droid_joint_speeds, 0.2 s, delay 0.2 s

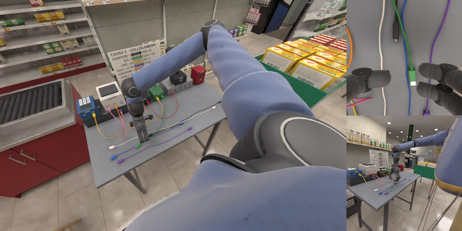R joints 92 39 -113 123 -66 -11 0, 586 -140 75, 1 9 -100, -99 16 1, 36, tips 0 -30 158, 15 29 160, -15 29 160. Torso joints 856. Base. Head -36 50. Camera 120 -51 787, 52 -38 -77, -59 -81 0

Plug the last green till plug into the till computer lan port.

[-0.08, -0.07, -0.02, -0.06, 0.02, -0.06, -0.11, 0.76, 0.000, 0.000, 0.000, 0.000, 0.000, 0.000, 0.000, 0.000, 0.000, 0.001, 0.000, 0.000, 0.00, 0.00, 0.00]
